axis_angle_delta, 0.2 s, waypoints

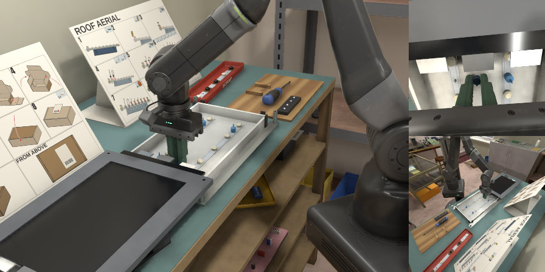R 346 353 21, 0 0 -100, 77 63 0, 12. Base. Camera -507 599 549, 83 -30 -47, -36 -93 -4

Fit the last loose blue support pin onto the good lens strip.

position: -0.1 0.0 1.3; gripper: 0.8
base: 0.0 0.0 0.0
